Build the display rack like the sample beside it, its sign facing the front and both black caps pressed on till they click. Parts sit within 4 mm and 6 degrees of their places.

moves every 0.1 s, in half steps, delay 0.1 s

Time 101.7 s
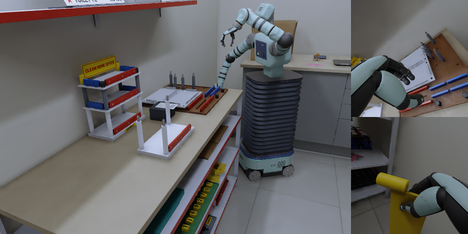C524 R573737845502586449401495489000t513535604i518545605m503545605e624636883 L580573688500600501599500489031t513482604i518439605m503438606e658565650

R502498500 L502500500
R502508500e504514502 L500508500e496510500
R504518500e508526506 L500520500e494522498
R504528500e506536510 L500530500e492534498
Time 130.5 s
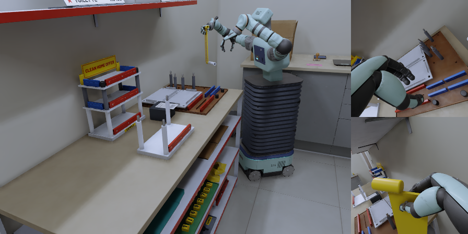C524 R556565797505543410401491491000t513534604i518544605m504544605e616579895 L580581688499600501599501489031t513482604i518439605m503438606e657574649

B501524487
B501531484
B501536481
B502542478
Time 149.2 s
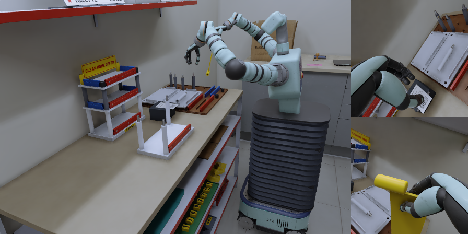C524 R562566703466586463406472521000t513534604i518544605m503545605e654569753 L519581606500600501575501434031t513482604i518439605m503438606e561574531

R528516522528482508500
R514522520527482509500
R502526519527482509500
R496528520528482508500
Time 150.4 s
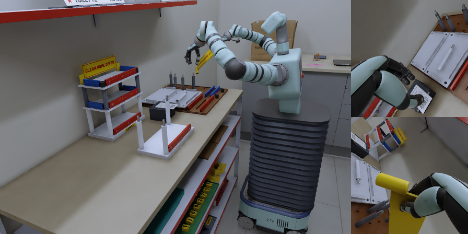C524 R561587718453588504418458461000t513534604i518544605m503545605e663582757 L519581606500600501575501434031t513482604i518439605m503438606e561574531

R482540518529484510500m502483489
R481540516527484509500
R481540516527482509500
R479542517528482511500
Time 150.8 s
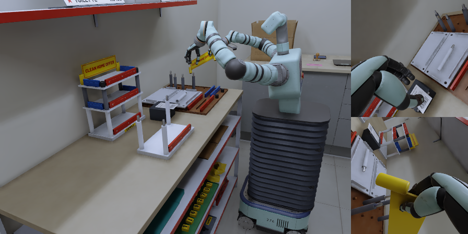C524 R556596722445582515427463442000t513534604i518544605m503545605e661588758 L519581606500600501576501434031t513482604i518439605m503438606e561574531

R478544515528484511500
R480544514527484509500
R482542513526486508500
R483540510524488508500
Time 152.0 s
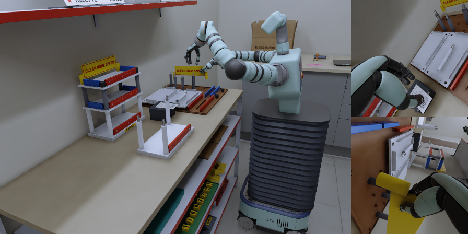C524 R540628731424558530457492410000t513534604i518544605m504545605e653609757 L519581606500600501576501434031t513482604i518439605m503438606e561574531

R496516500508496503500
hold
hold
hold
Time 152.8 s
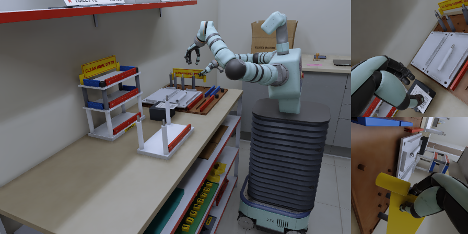C524 R538633731422554531461496408000t513534604i518544605m504545605e651612756 L519581606500600501576501434031t513482604i518439605m503438606e561574531

hold
R502496499
hold
hold
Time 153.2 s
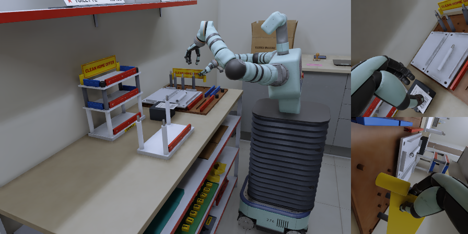C524 R538632731422554531461496408000t513534604i518544605m504545605e651612756 L519581606500600501575501434031t513482604i518439605m503438606e561574531

R502508495499500503500
R501518493
R501522493497500504500
R501522493t508542469i497466472m501482488
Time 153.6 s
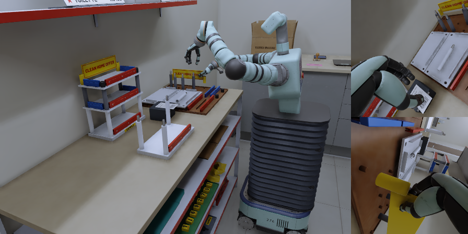C524 R538635731421554531461495408000t513534604i518544605m504545605e651614755 L519581606500600501576501434031t513482604i518439605m503438606e561574531

R499520494496502502500
R500518496
R503510496499500503500
hold
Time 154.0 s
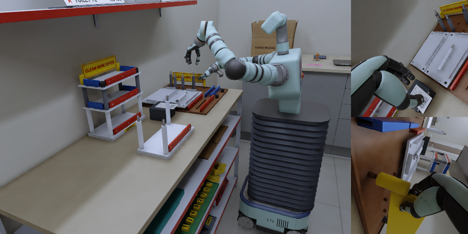C524 R537640730421554530460493409000t513534604i518544605m504545605e651618754 L519581606500600501575501434031t513482604i518439605m503438606e561574531

hold
hold
hold
R501498497502500499500
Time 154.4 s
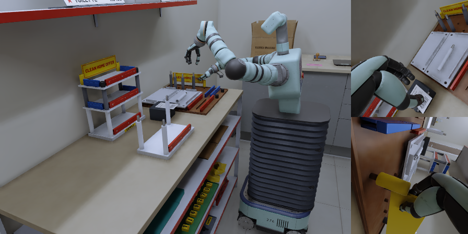C524 R538641729421553530460492408000t513534604i518544605m504545605e651618754 L519581606500600501576501434031t513482604i518439605m503438606e561574531

R501502497504498498500
R501504497
R502504499
R502504499
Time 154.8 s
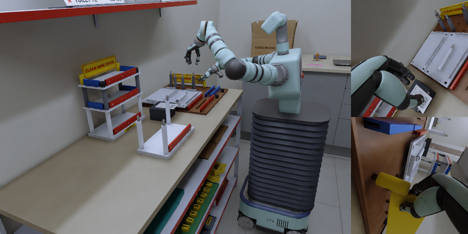C524 R537642729421554530461494408000t513534604i518544605m504545605e651618754 L519581606500600501576501434031t513482604i518439605m503438606e561574531

R504504498
R504504498
R504504498
R502504499
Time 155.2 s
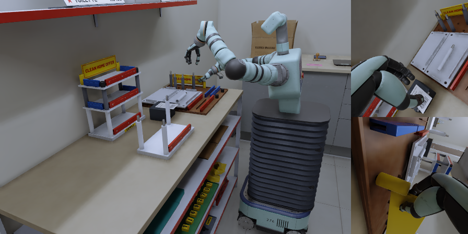C524 R537644729421554530461494408000t513534604i518544605m504545605e651619754 L519581606500600501575501434031t513482604i518439605m503438606e561574531

R502502499
hold
R504498498
hold
R502498499
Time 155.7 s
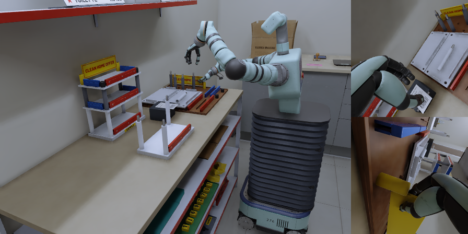C524 R537645729421554530461494408000t513534604i518544605m504545605e651620754 L519581606500600501576501434031t513482604i518439605m503438606e561574531

Rt506534479i498473481m501486491 Lt500502501i500498500m500499500
Rt502513495i499490495m500495497
Rt500499500i500501500m500501500 Li500499500
Rt500499500i500502500
Rt500499500i500502500m500502500
R502496499t501499500i500502500m500502500
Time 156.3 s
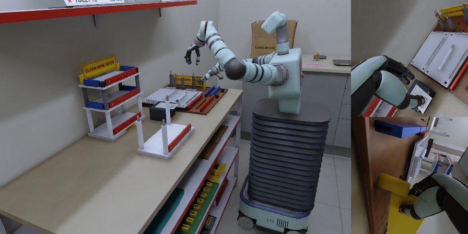C524 R537645729421554530461494408004t512531604i518546605m503547606e651620754 L519581606500600501575501434034t513484605i518437606m503437606e561574531

Rt501495500i500505500m500506500
Rt501489499i500512500m500511499
Rt500490500i500510501m500509500
Rt500494500
Ri500502500
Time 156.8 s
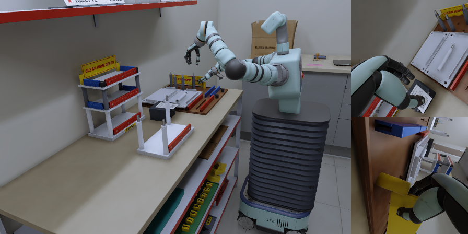C524 R537645729421554530461494408020t513523604i518555605m503556605e651620754 L519581606500600501575501434034t513484605i518437606m503437606e561574531

hold
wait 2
R502494499 L503500501
R502486499 L501510515495498503500
R504474498 L496522533490496507500
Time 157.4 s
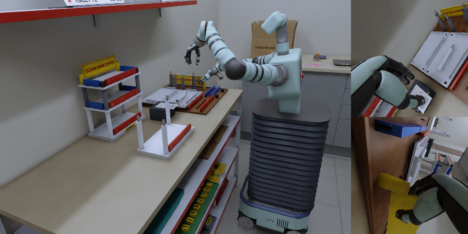C524 R537645729421554530461494408024t513521604i518557605m503557605e651620754 L519581606500600501576501434034t513484605i518437606m503437606e561574531

R502458499 L493538554486494509500
R503446501497502499500 L490552571481490511500
R508442503494508496500 L489558579478490515500
R513448505490514494500 L489558579478490515500
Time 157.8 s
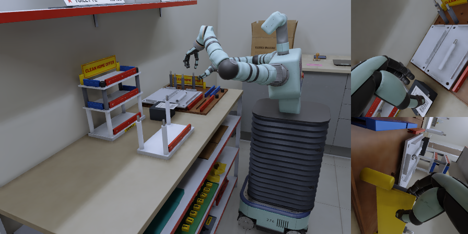C524 R537636729421554530461493408024t513521604i518557605m503557605e651616755 L516590617494599490579498438034t513484605i518438606m503437606e553576541

R518466505484522490500 L489560579478490515500
R520482506479526488500 L489562579478490515500
R520492506479526488500 L489560579478490515500
R520494506479526488500 L489560579478490515500
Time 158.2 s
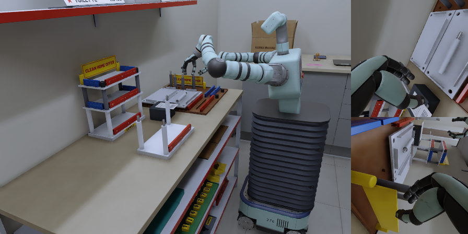C524 R541629731431563535446486417024t513521604i518557605m503557605e652610756 L513604634485595472584497445034t513484605i518438606m503437606e544579561

R521494507479528488500 L489562579478490515500
R521496507481528487500 L486562578481490516500
R519496507481528487500 L486562578481490516500
R519494507479526488500 L488564577478490515500
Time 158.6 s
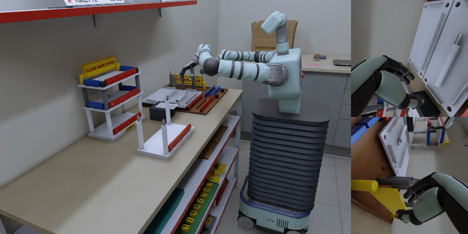C524 R546629733445575537429480433024t513521604i518557605m503557605e654609757 L509618651478587455588497453034t513484605i518438606m503437606e542583585

R518494505481524487500 L486562573478490515500
R515496504484520490500 L488558568482492513500
R512496503488516493500 L493548541488496508500
R509496500493510495500 L499538512
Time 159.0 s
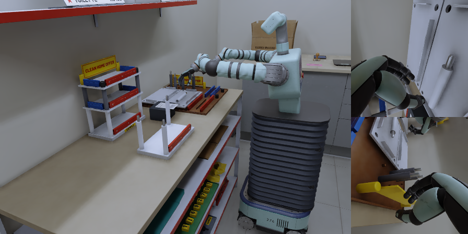C524 R550629735458584534416479450024t513521604i518557605m503557605e655607757 L506632668474575440592499460034t513484605i518438606m503437606e548592611

L501520497
hold
R501496497500500500500
hold
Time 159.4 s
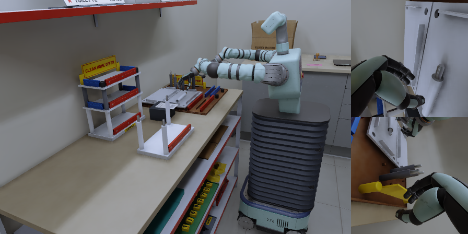C524 R551629735462586533413479455024t513521604i518557605m503557605e655607757 L506637670474574438592500460034t513484605i518438606m503437606e550595614

hold
hold
R502496495 L501498493
R501496493
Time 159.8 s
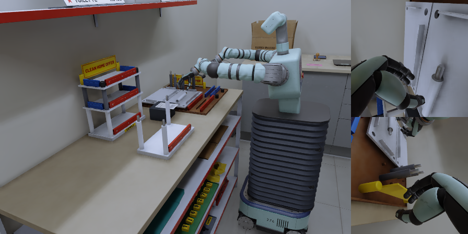C524 R551629735462586533413479455024t513521604i518557605m503557605e655607757 L506637670474574438592500460034t513484605i518438606m503437606e550595614

L500496496
hold
L503496496
hold
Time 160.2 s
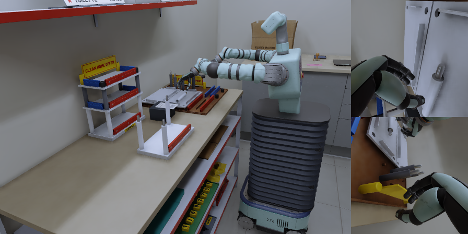C524 R551629735462586533413479455024t513521604i518557605m503557605e655607757 L506637670474574438592500460034t513484605i518438606m503437606e550595614

L502506495
L505524496501500502500
L505536496
L503536496
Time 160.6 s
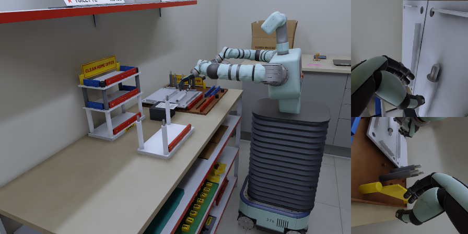C524 R551629735462586533413479455024t513521604i518557605m503557605e655607757 L506641670473574438592500460034t513484605i518438606m503437606e549596613

L503524496
L503510496
hold
hold
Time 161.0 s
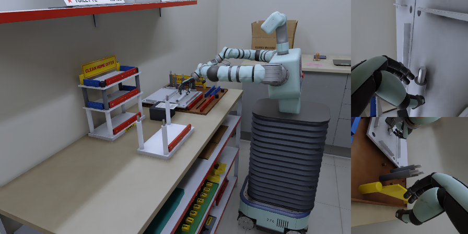C524 R551629735462586533413479455024t513521604i518557605m503557605e655607757 L506646669473574438592500460034t513484605i518438606m503437606e550600614

hold
L501502497
L501506497
L503508496
L503506496502500499500
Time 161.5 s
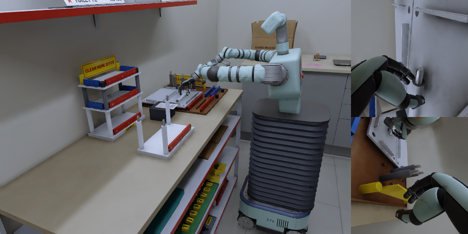C524 R551629735462586533413479455024t513521604i518557605m503557605e655607757 L506647670473574438592500460034t513484605i518438606m503437606e550600614

L503502496
hold
L501498497
hold
hold
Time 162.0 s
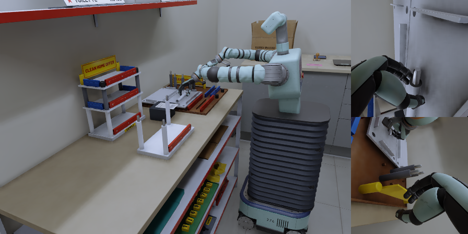C524 R551629735462586533413479455024t513521604i518557605m503557605e655607757 L506648670473574439592500460034t513484605i518438605m503437606e550601614

Lt500496500i500503500m500504500
Lt500493500i500505500m500506500
hold
Lt500494500i500506500m500506500
Lt500495500i500506500m500506500
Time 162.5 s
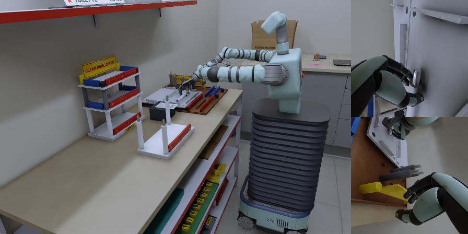C524 R551629735462586533413479455024t513521604i518557605m503557605e655607757 L506648670473574439592500460025t513479605i517441606m503442606e550601614

Lt500495500i500506500m500506500
Lt500499500i500506500
Lt500496499i500503499m501502499
Lt501490497i500505498m501503498
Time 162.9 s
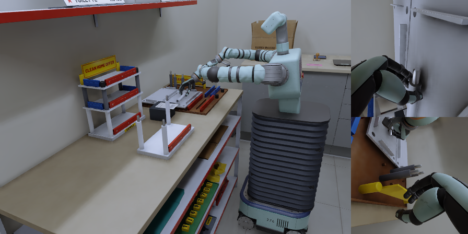C524 R551629735462586533413479455024t513521604i518557605m503557605e655607757 L506648670473574439592500460018t513477605i517446606m503447606e550601614

Lt501484495i500507497m501504497
L503494496t501488496i500505498m500504498
L503474496t501489497i500506498
L503454492502500499500t501490497
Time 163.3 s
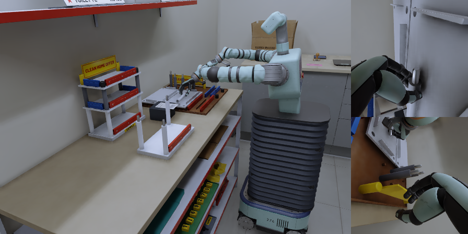C524 R551629735462586533413479455024t513521604i518557605m503557605e655607757 L506648670473574439592500460016t513475605i517446605m504447605e550601614

L508440465510498497500
L515434435521494497500
L520440413527492496500t500489497i500507498
L521446401530492494500t500487497i500508498
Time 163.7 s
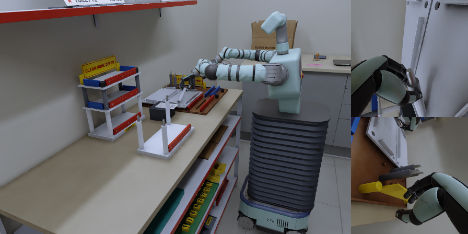C524 R551629735462586533413479455024t513521604i518557605m503557605e655607757 L508637663475580445592502462016t513475604i518446605m503447605e545595603

L522448398531492492500t500486496i500509497m500505498
L523450400531490492500
L523450400532490493500
L523450400532490493500t501487496
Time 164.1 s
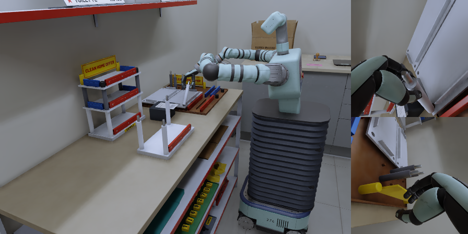C524 R551629734462586533413479455024t513521604i518557605m503557605e655607757 L512626642482592465595507468015t513475605i518446605m503448605e541587575

L523450400531490492500
L520452399532492493500
L518458398534492492500
L511464399534490492500
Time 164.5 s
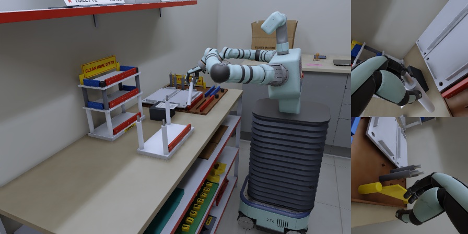C524 R551629734462586533413479455024t513521604i518557605m503557605e655607757 L517616622487598488597510476015t513475605i519447605m503448605e549582546

R502498499 L505470400534490492500
L501474404534492492500
L498480408534492492500
L495486411534492492500t502486496
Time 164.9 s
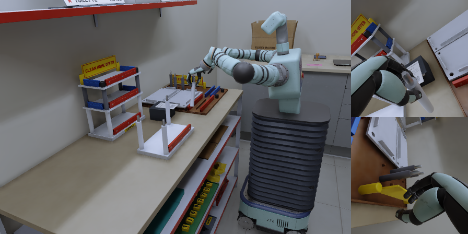C524 R550629734462586533413479455024t513521604i518557605m503557605e655607757 L518611601493599514598509485015t513475605i519447605m503448605e571575520

L490490414535492494500
L486492416537490493500
L484496417537490493500
L482498416535492494500e546504485
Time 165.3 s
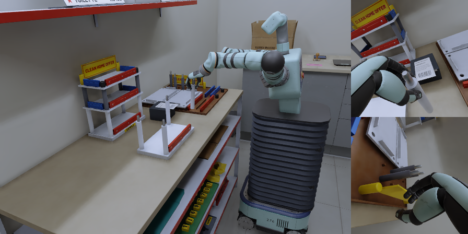C524 R551629734462586533413479455024t513521604i518557605m503557605e654607757 L516609582496592540600507494015t513475605i519447605m503448605e596564512

L482498416533492495500e533520482
L484498417533492495500e524528482
L485500418533492495500
L487504426530492494500
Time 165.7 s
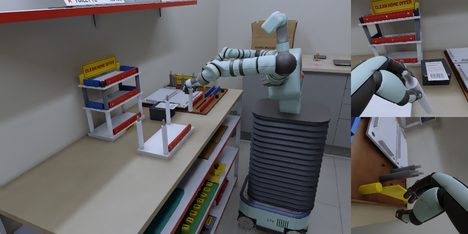C524 R550629734462586533413479455024t513521604i518557605m503557605e654607757 L512608564496578563600503502015t513475605i519447605m503448605e605567508

L494518454521494497500e501538488
L500528482e496532491
L503518496t502488496i499508498m501503499
L503502501t502487495
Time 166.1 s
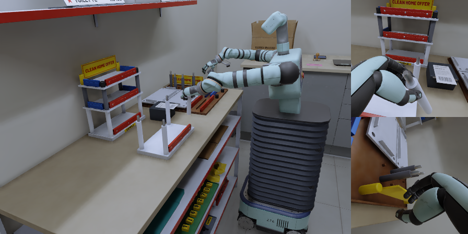C524 R550629734462586533413479455024t513521604i518557605m503557605e654607757 L509612553495567574600500506015t513475605i519447605m503448605e606575506

Lt502488496
L503496501500500500500t502491498i499507498m500502500
Lt501491498
hold
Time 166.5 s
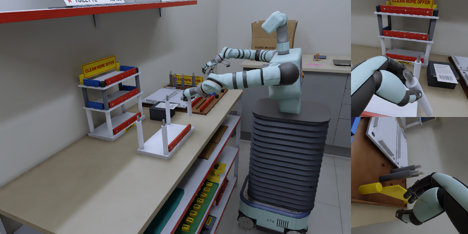C524 R550629734462586533413479455024t513521604i518557605m503557605e654607757 L509613553495567574600500506015t514474604i518446605m503448605e606575505

L503494501492504502500
L504492503484510503500
L503490505471516505500
L503488507463518507500
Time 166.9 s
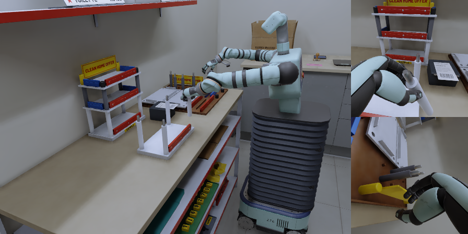C524 R550629734462586533413479455024t513521604i518557605m503557605e654607757 L510613553497571570600501503016t514475604i518446605m503448606e605574506

L503490507461520507500
L503494507464520508500
L503504505474512506500
L503510501488506503500
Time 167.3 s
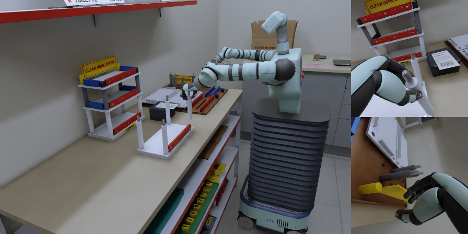C524 R550629734462586533413479455024t513521604i518557605m503557605e654607757 L510613554502588547599505487016t514475604i518446605m503448606e602571507

L504506498496504502500
hold
L503498501
hold
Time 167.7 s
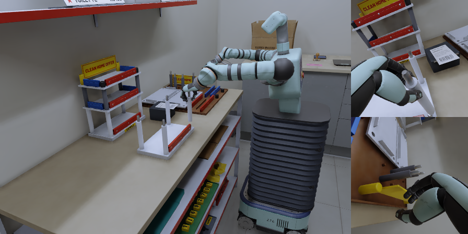C524 R550629734462586533413479455024t513521604i518557605m503557605e654607757 L510615554502591542598506483016t514475604i518446605m503448606e602571507

L503496501498498501500
L503496501496498500500
L503496501494500501500
L504496503492500502500
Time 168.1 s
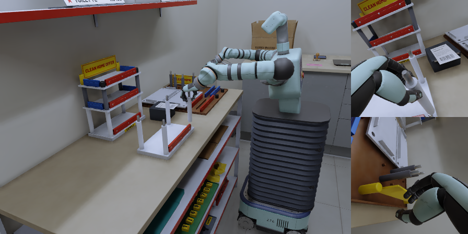C524 R550629734462586533413479455024t513521604i518557605m503557605e654607757 L510615554501591541599506484016t514475604i518446605m503448606e601571507

L504496503492500502500
hold
hold
hold
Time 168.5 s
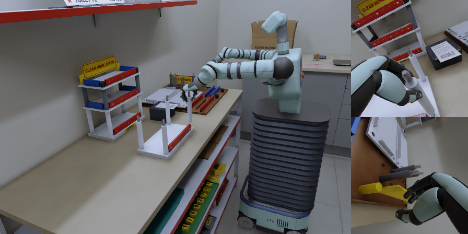C524 R550629734462586533413479455024t513521604i518557605m503557605e654607757 L510615554501593536598506483016t514475604i518446605m503448606e601570508

hold
L504496503
L504496505
hold
